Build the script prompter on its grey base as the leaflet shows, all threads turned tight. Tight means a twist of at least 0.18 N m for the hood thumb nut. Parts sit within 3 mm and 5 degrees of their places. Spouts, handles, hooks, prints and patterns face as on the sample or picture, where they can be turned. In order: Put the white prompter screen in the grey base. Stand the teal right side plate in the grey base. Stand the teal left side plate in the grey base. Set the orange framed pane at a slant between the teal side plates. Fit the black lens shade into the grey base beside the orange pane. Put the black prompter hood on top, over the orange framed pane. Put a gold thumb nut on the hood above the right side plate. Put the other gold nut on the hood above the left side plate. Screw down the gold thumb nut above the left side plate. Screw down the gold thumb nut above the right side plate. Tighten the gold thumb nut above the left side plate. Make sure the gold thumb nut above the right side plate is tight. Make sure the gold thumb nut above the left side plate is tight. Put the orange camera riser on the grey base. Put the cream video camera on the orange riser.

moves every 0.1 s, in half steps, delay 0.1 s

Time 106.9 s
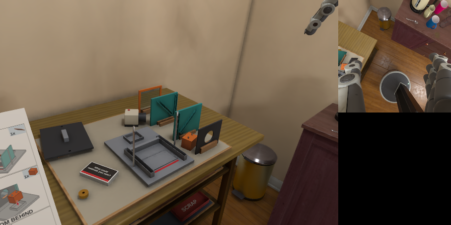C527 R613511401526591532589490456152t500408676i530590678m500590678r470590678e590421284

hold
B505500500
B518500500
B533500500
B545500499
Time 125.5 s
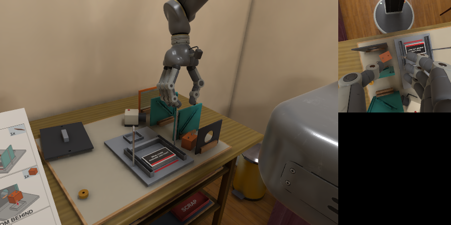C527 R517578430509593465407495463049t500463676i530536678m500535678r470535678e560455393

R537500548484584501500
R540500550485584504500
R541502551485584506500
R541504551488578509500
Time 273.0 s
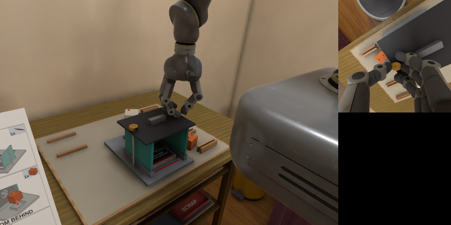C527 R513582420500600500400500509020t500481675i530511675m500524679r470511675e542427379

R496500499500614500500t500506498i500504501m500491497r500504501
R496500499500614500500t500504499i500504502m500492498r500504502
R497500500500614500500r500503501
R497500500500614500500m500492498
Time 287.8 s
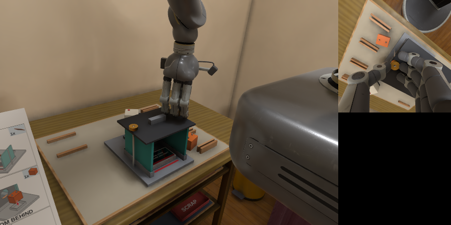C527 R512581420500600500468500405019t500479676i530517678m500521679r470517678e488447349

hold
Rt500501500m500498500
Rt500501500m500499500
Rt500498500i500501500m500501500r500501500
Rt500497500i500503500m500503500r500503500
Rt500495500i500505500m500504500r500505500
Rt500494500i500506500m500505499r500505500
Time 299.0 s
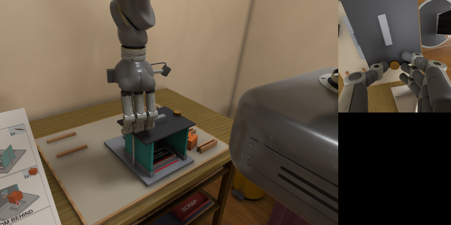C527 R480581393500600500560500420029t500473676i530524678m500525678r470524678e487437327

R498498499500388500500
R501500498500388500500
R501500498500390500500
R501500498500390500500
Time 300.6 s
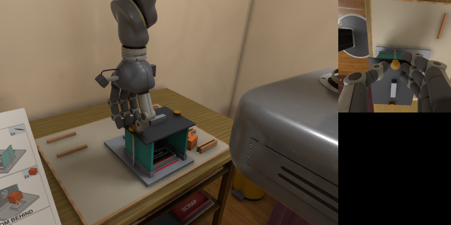C527 R480581392500600500419500559028t500473676i530524678m500525678r470524678e516425360

R502498501500390500500
R500500503498390499500
R502500501498390499500
R499500502500390500500
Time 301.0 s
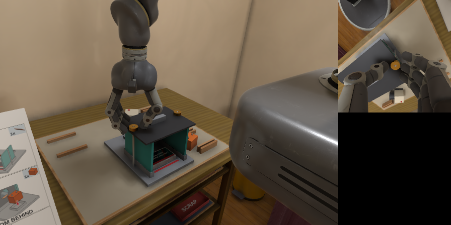C527 R480581392500600500403500478028t500473676i530524678m500525678r470524678e523426367

R500500500500390500500
R500502500500390500500
R499504502500390500500
R499504502500390500500
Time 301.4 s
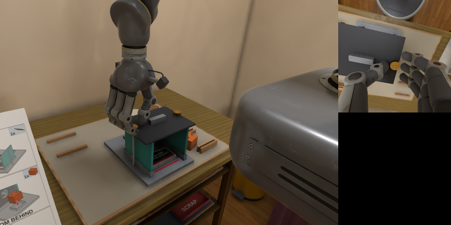C527 R480581392500600500453500412028t500473676i530524678m500525678r470524678e529428374

R498502499500398500500
R500502500500414500500
R500502500500442500500
R500502500500476500500
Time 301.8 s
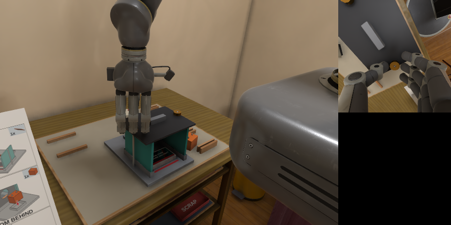C527 R480581393500600500523500403028t500473676i530524678m500525678r470524678e534430379

hold
R500500500500500500500
hold
R500500500
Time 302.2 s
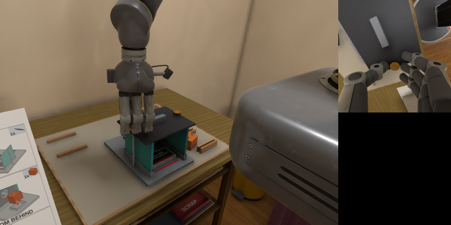C527 R480582393500600500529500404028t500473676i530524678m500525678r470524678e534430379

Rt500505500i500496500m500495500r500496500
hold
R500500500500516500500t500505500i500496500m500495500r500496500
R500500500500544500500t500502499i500499500m500498499r500501500
R500500500500570500500t500511495i500496498m500493497r500496498
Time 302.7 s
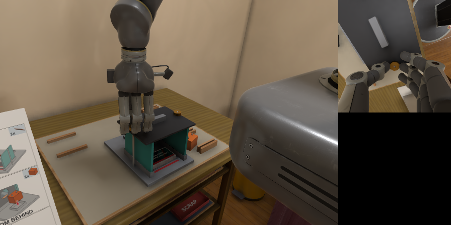C527 R480582393500600500519500402021t500477676i530521678m500521679r470521678e533430378

R500500500500588500500t500520491i500491497m500488496r500491497
R500500500500598500500t500522490i500489496m500486495r500489496
R501498498500602500500t500521490m500484494r500491497
R501498496499602502500t500519492i500495499m500482494
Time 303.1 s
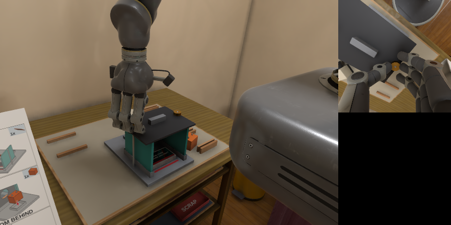C527 R480582393500600500461500408017t500482674i530513675m500522678r470513675e529428374

R499500494499602502500t500515494i500498500r500498500
R500504497500602500500t500509497i500500501m500485496r500500501
R498504499498602499500t500504499i500502501m500487496r500502502
R498504499500602500500t500500501i500504502m500489497r500504502
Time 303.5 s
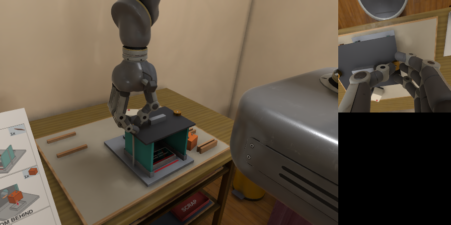C527 R481581392500600500404500472008t500490671i530509674m500522679r470509674e522426367

R500506500500602500500t500498502i500505502m500491497r500505502
R501506498499602502500t500497503i500505502m500492498
R501506498499602502500t500496503m500493498r500504502
R501506498500594500500t500495503i500503502m500495499
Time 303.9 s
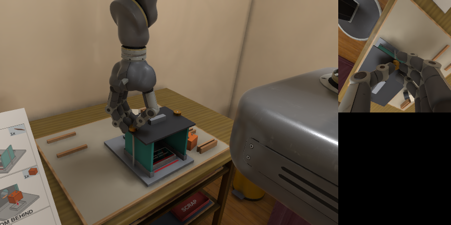C527 R480581392500600500412500548008t500489672i530514676m500520679r470514676e516425361

R501508498500580500500t500494503i500502501r500502501
R502508497500556500500t500494503r500502501
R501508496500524500500t500494503i500501500
Ri500501500m500497499
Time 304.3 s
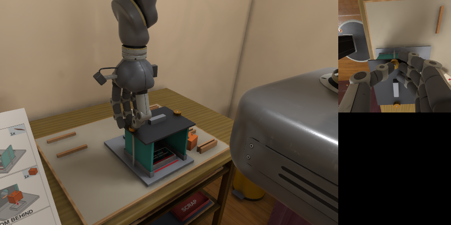C527 R480580393500600500446499584009t500488673i530516678m500519679r470516678e513425357

hold
Rt500494503i500501500
R501510496498506499500r500501500
R499510494498520499500
R500510493500528500500
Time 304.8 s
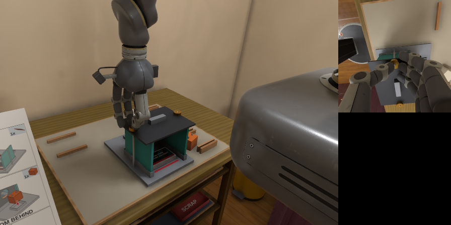C527 R480580393500600500452500588008t500487673i530518678m500519679r470518678e512425356

R499510494500530500500
R499510494500524500500
hold
hold
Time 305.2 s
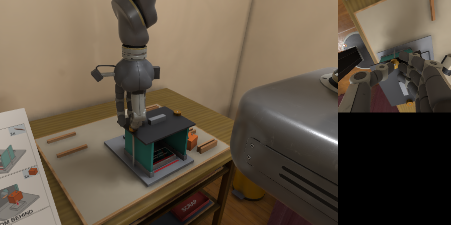C527 R480580392500600500470500595008t500487673i530518678m500518678r470518678e511425355

hold
R498510496500512500500
R498510496500526500500
R498510496500530500500t500494503
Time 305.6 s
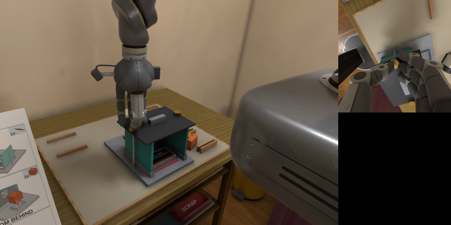C527 R480580392500600501474499597008t500487673i530518678m500518678r470518678e511425354

R498510496500528500500
R498510496500518500500
hold
hold
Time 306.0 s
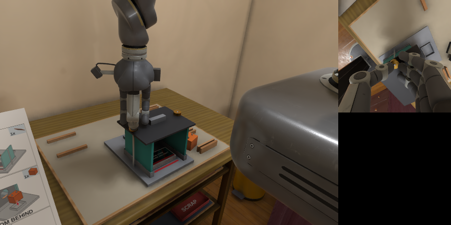C527 R480580392500600501494499600009t500487673i530518678m500518678r470518678e509425353

hold
R498510496498504499500
R498510496498528499500
R498510496500556500500
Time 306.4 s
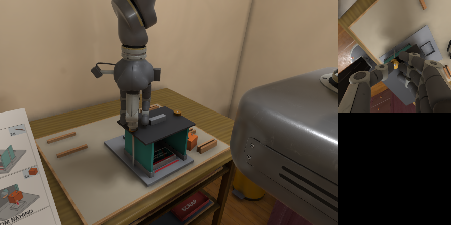C527 R480580392500600500499500600009t500486673i530518678m500518678r470518678e509425352

R498510496500582500500
R498510496500598500500
R496510499500604500500
R498510499500604500500
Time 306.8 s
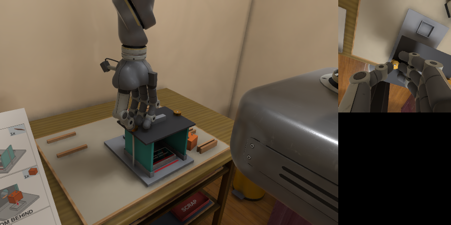C527 R480580392500600500568500574011t500484675i530518678m500518678r470518678e503427346

R500508497500604500500
R501508496498606499500
R500508497498606499500
R500508500500604500500
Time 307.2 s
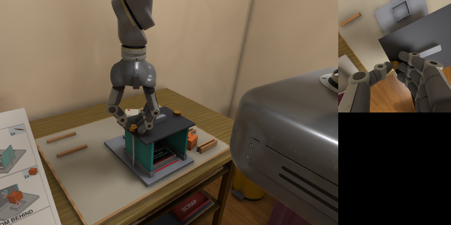C527 R480581392500600500600500502014t500482676i530518678m500519678r470518678e495431337

R500508500500606500500
R501508496498606499500
R498506493498604499500
R500506497500602500500
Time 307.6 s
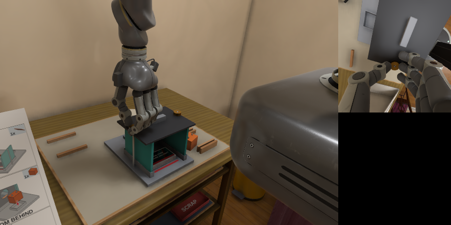C527 R480581393500600500577500437017t500480676i530518678m500520679r470518678e490435331

R500506500500590500500
R503506502500572500500
R504506501500540500500
R503504500498512499500
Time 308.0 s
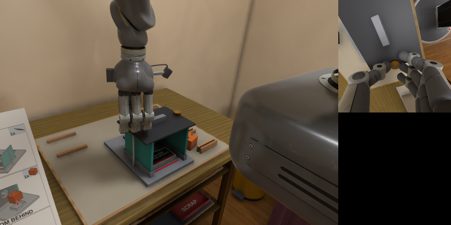C527 R480581393499600500526501403018t500479676i530518678m500521679r470518678e483442323

R503504500
hold
R503504500500502500500
R503504500500512500500
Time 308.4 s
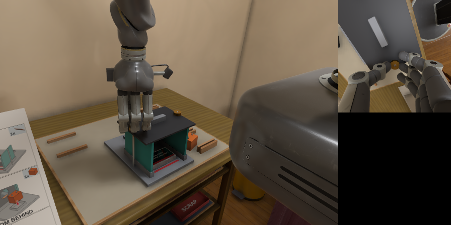C527 R480581393500600500524500403018t500479676i530518678m500521679r470518678e483442323

R503504500500524500500
R503504500500530500500
R503504500498528499500
R500504500498518499500
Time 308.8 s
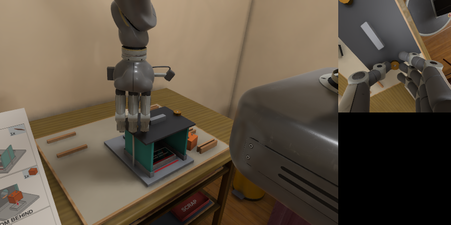C527 R480581393499600500506500400018t500479676i530518678m500521679r470518678e482444321

hold
hold
R501504498500512500500
R503504500500526500500
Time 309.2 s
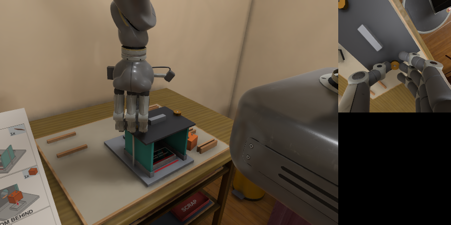C527 R480581393500600500496500400018t500479676i530518678m500521679r470518678e481445320

R503504500500532500500e483528477
R501504498500530500500e477540470
R498504499500518500500
hold
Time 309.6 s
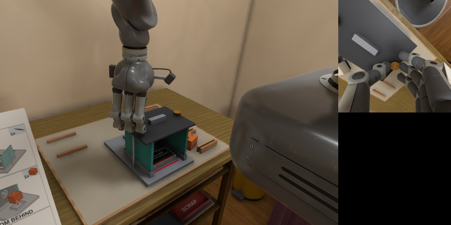C527 R480581392499600501477500403019t500479677i530518678m500521679r470518678e478450315

hold
R500500500500500500500
hold
hold
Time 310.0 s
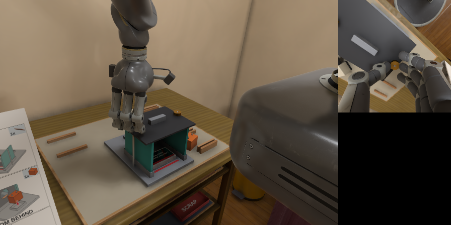C527 R480581393499600501476500403019t500479677i530518678m500521679r470518678e478450315

hold
R500500500
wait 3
Rm500496499
R500502500t500501500m500498500
R502504501t500499500m500501500e494514495
R502504501498500499500t500498500i500502500m500502500r500502500e490518493
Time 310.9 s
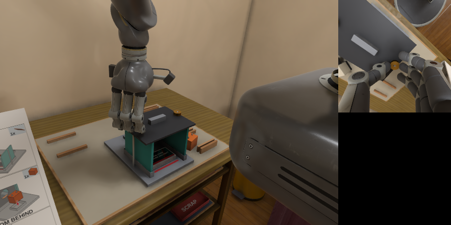C527 R480581393499600500476500403021t500478677i530518678m500522679r470518678e477451314

R500504500t500497500i500504500m500503500r500504500e495510496
Rt500496500i500505500m500504500r500505500
Rt500494499i500505500m500504499r500505500
Rm500502499
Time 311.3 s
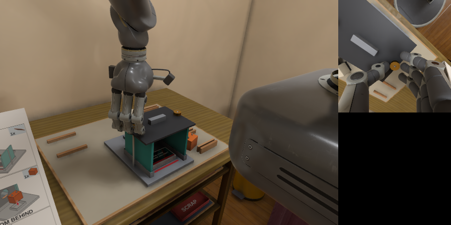C527 R480581393500600500476500403028t500474677i530523678m500526679r470523678e477453314

Rt500498499m500500499
Ri500501500
Rt500501500m500499500
R500498500500480500500e498500499
R500494500500450500500
